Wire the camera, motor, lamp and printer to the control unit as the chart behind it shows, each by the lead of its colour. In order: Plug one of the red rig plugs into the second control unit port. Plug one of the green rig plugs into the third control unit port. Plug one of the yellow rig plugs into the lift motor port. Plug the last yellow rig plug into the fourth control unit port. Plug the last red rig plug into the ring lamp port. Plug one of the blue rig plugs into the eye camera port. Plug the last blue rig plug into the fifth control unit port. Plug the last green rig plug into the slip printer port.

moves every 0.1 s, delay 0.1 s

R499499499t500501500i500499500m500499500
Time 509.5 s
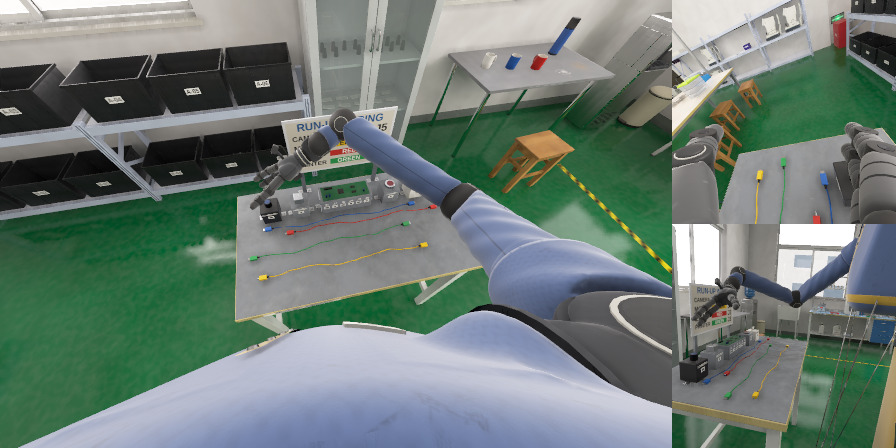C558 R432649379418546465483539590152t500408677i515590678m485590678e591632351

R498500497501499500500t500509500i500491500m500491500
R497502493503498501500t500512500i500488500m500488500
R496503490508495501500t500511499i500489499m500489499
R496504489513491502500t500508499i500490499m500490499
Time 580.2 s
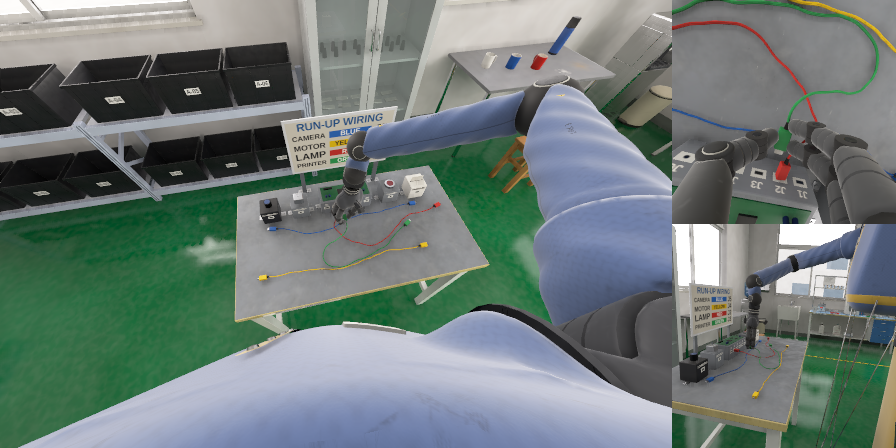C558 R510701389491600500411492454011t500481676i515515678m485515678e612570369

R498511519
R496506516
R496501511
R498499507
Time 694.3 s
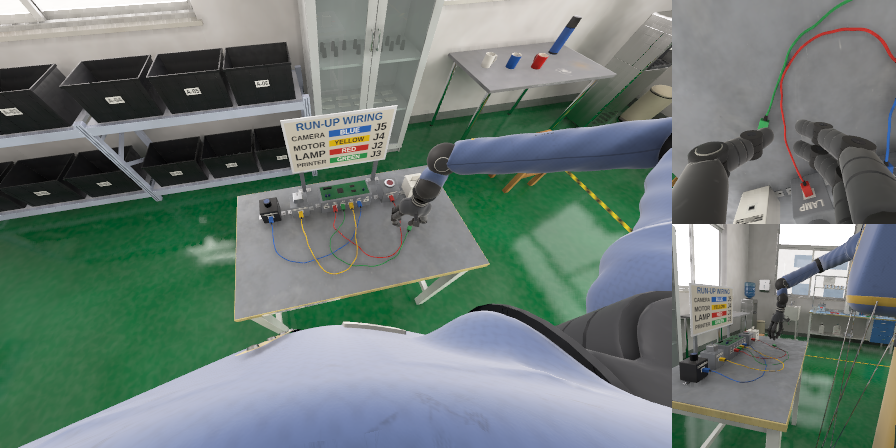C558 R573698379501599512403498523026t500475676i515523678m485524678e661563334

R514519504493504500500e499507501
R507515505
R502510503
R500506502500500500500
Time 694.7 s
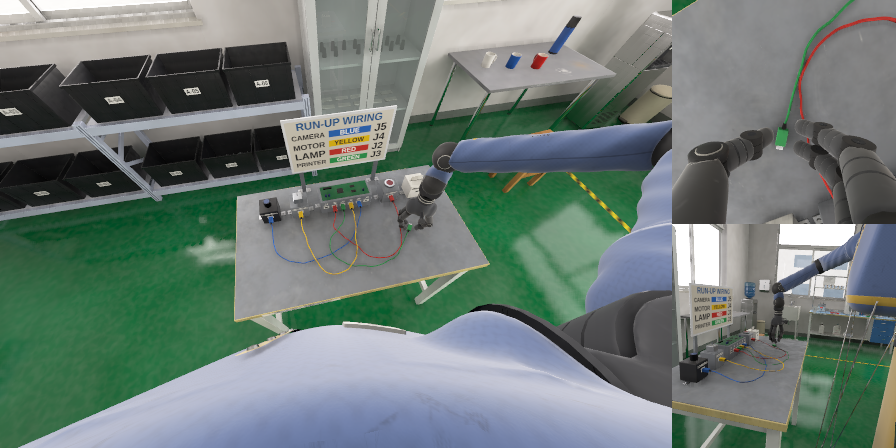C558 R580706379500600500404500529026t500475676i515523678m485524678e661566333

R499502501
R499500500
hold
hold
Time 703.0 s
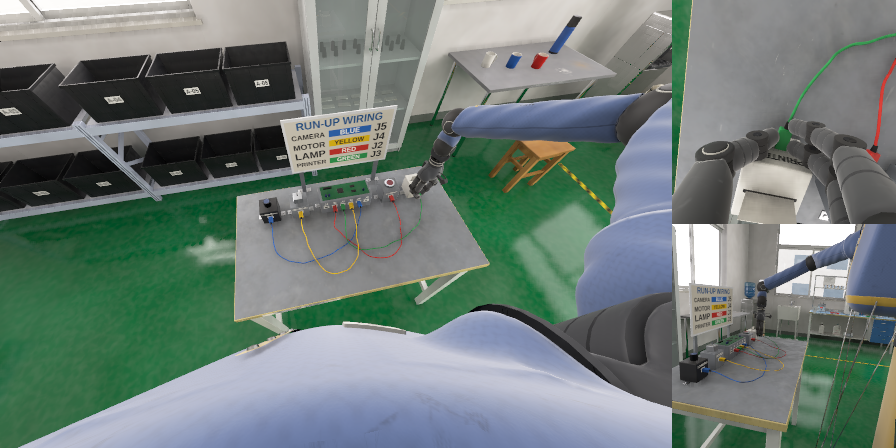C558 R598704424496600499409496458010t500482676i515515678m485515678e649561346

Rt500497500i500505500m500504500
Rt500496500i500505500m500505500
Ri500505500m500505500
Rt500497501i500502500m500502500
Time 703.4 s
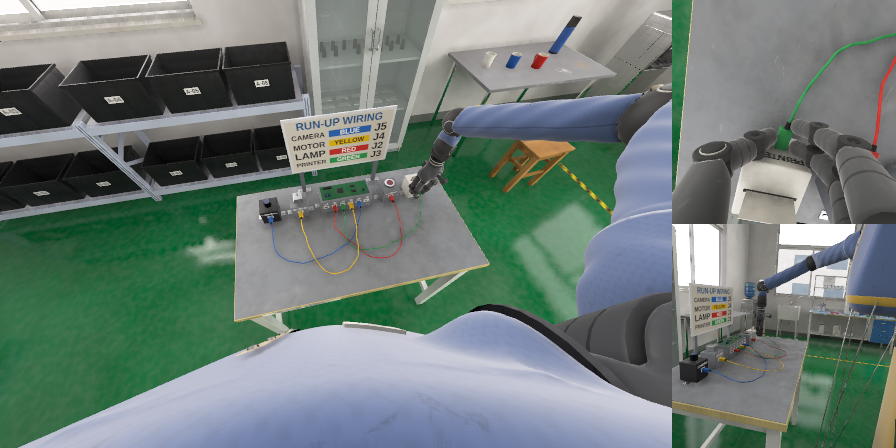C558 R598704424496600499409496458017t500479676i515519678m485519678e649561346

R499499498
hold
R499498498
R499497497
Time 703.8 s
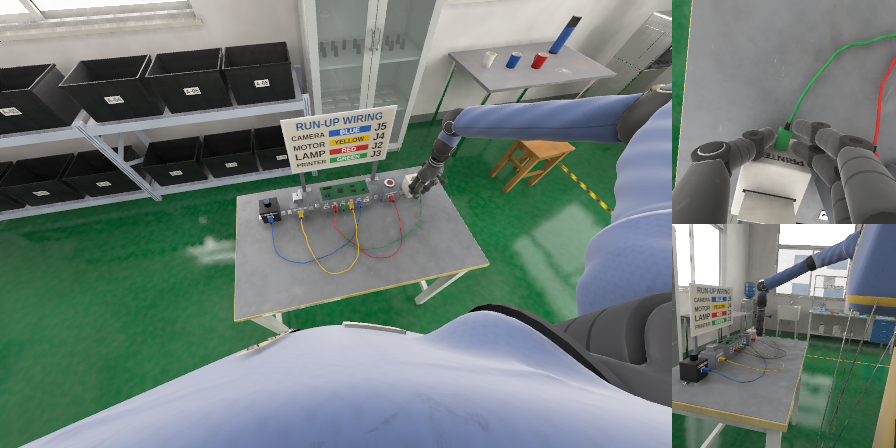C558 R598704424496600499409496458021t500477677i515520678m485520678e650561346

R499494497t500501500
R500488496t500496500i500505500m500505500
R501480492501500500500t500488500i500513500m500513500
R502473486503500499500t500486500i500514500m500514500
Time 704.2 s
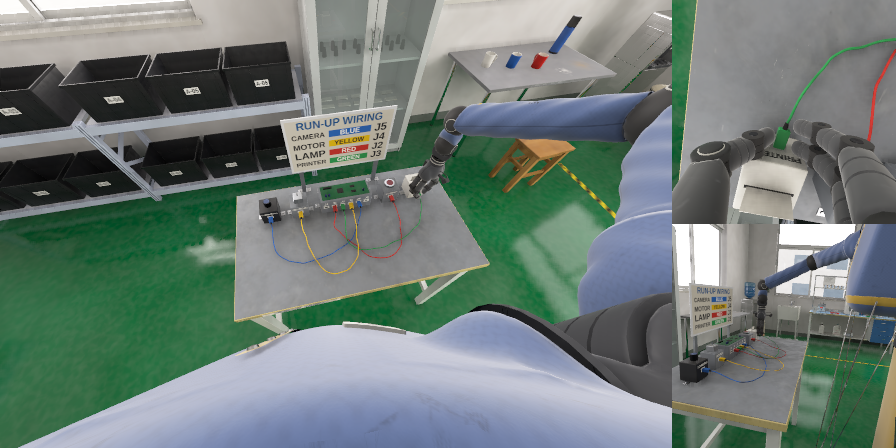C558 R598701422496600500409497458025t500475677i515523678m485523678e651560344

R503472480507500497500
R503473476511501495500
R503475475514501495500
R503476476515500494500e527492468
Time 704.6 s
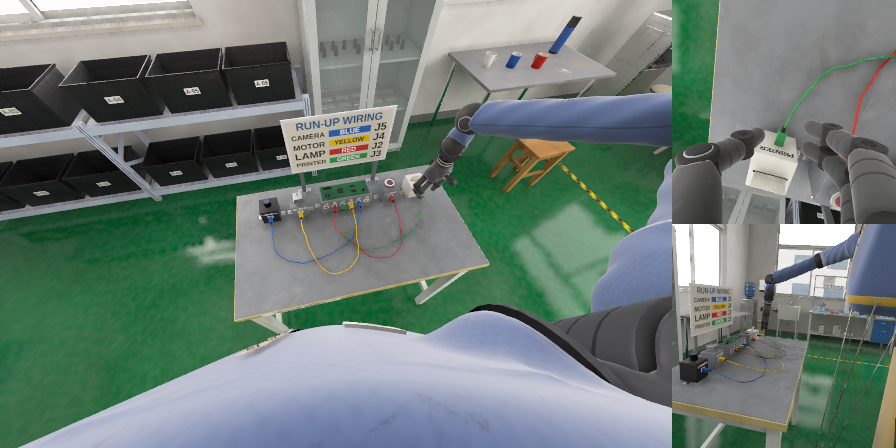C558 R599689414502599513409507459049t500463677i515535678m485535678e661555334

R503477477515500494500e522494470
R502478477514500494500e521496472
R502480480511500496500
R502483484507500497500
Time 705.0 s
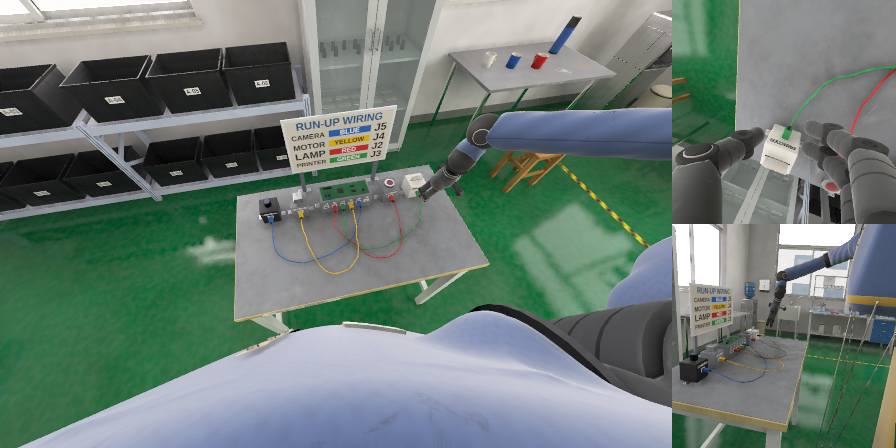C558 R601681406510594533410522462050t500463677i515535678m485535678e672552321

R502489488
R500493493501500500500
hold
R499498498
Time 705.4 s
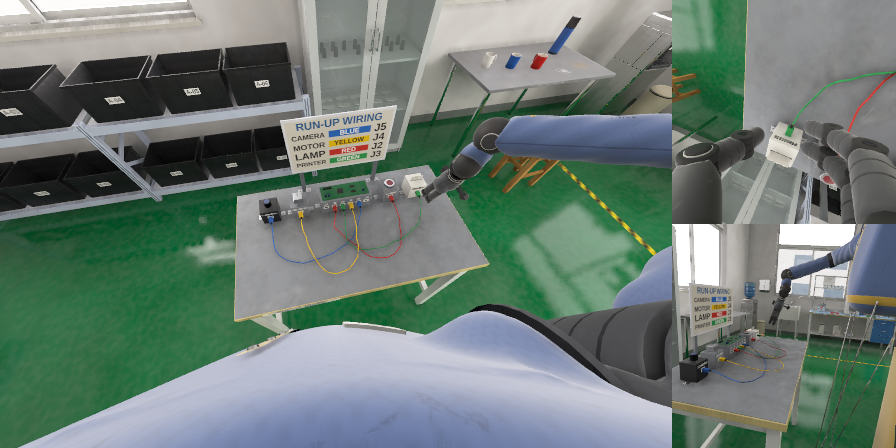C558 R602676401512591539411527464050t500463677i515535678m485535678e675551315

hold
hold
hold
hold
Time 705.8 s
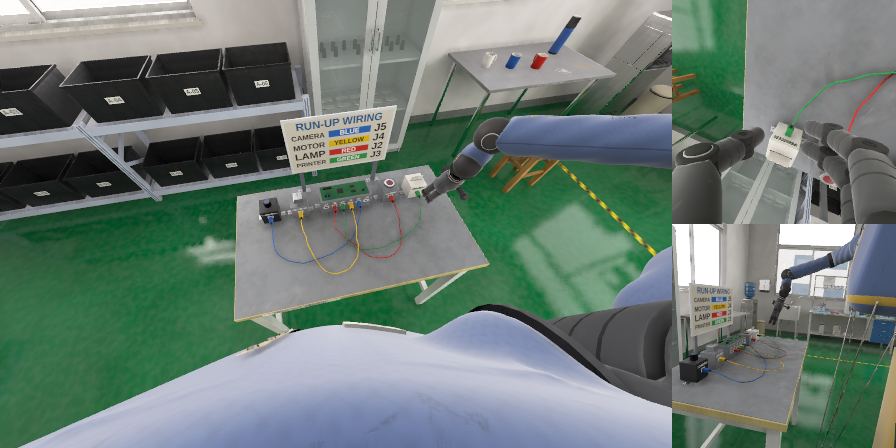C558 R602676401512591539411527464050t500463677i515535678m485535678e676551314

hold
hold
hold
hold
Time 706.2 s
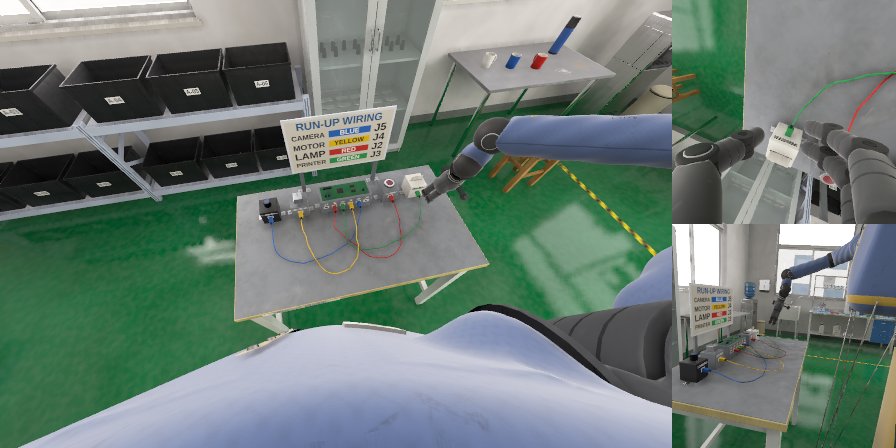C558 R602676401512591539411527464050t500463677i515535678m485535678e676551314

done
